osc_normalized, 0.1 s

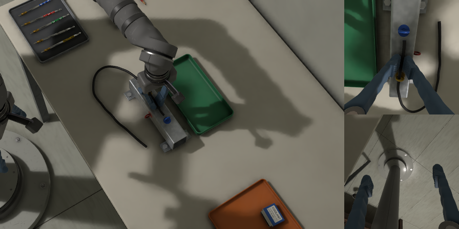R 400 -115 1089, 0 0 -100, 11 -99 0, 124. L 663 199 870, 2 -2 -100, -71 -71 0, 6. Camera 828 -495 2252, -7 43 -90, 96 29 6

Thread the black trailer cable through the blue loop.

[0.000, 0.000, 0.000, 0.000, 0.000, 0.000, -1.00, 0.015, -0.011, -0.001, 0.000, 0.000, 0.000, 1.00]
